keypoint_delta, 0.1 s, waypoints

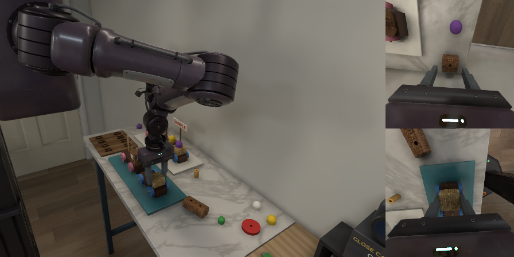R -101 536 717, 0 100 0, -82 0 -57, 46. L -183 545 1290, 6 100 4, -60 0 80, 59. Base. Camera 604, 2 43 90, 100 -4 0

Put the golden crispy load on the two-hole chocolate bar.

R500502500496501498503501503 L500500500 B500500500
